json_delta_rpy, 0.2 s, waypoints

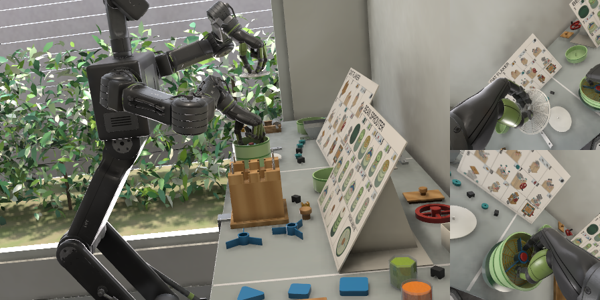R 412 -126 114, -1 0 -100, 100 -2 -1, 25, tips 15 19 124, 15 74 126, 7 44 67, -10 40 58, -22 39 53. L 440 79 323, -1 1 -100, -98 18 1, 11, tips 15 -32 124, 24 -58 125, 6 -58 125, -10 -43 56, -22 -41 51. Base. Camera 487 -1898 583, -9 96 -26, 99 6 -13

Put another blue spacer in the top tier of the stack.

{"right": {"position": {"x": -0.3, "y": 0.0, "z": 3.7}, "grip": 0.25, "thumb": {"thumb_x": 0.1, "thumb_y": 0.0, "thumb_z": 0.0}, "index": {"index_x": 0.0, "index_y": 1.0, "index_z": 0.0}, "middle": {"middle_x": -1.0, "middle_y": -0.5, "middle_z": 6.0}, "ring": {"ring_x": -0.4, "ring_y": 0.8, "ring_z": 3.6}, "little": {"little_x": 0.6, "little_y": -0.4, "little_z": 2.0}}, "left": {"position": {"x": -0.2, "y": -0.1, "z": 0.2}, "rotation": {"roll": 0.1, "pitch": 0.0, "yaw": 0.0}, "grip": 0.00, "thumb": {"thumb_x": 2.3, "thumb_y": -8.3, "thumb_z": -2.1}, "index": {"index_x": -1.4, "index_y": 5.1, "index_z": -1.6}, "middle": {"middle_x": -0.1, "middle_y": 4.0, "middle_z": -2.0}, "ring": {"ring_x": -0.1, "ring_y": 0.6, "ring_z": 0.2}, "little": {"little_x": 0.5, "little_y": 0.4, "little_z": 0.3}}}
